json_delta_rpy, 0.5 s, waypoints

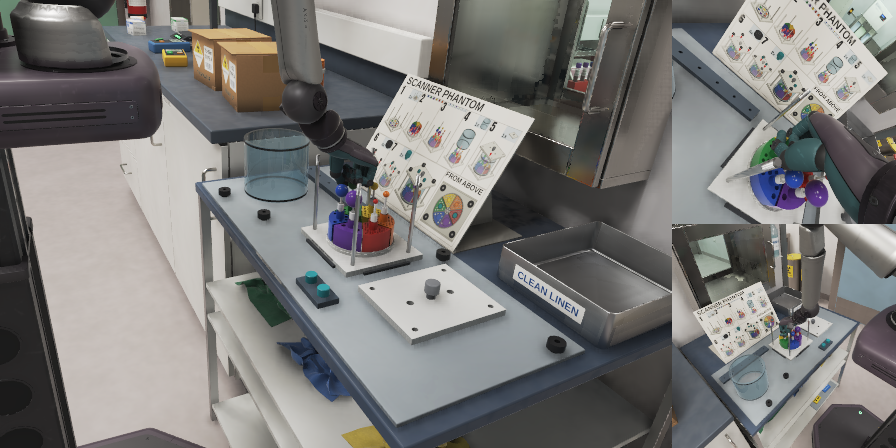R 510 84 882, 4 1 -100, 98 19 4, 0, tips 35 65 102, 21 42 62, 6 40 62, -10 38 59, -22 38 55. Base. Camera 48 -814 1317, 39 81 -44, 91 -41 6

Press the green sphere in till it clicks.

{"arm": {"position": {"x": -11.6, "y": -1.4, "z": -22.0}, "rotation": {"roll": -0.7, "pitch": 2.1, "yaw": -0.1}, "thumb": {"thumb_x": 0.1, "thumb_y": 0.7, "thumb_z": -0.6}, "index": {"index_x": 0.0, "index_y": -0.7, "index_z": 4.6}, "middle": {"middle_x": 0.1, "middle_y": 0.6, "middle_z": 4.9}, "ring": {"ring_x": -0.1, "ring_y": -0.2, "ring_z": -0.3}, "little": {"little_x": 0.2, "little_y": 0.0, "little_z": 0.0}}, "base": {"forward": -0.1, "left": 0.5, "turn_left": 0.0}}
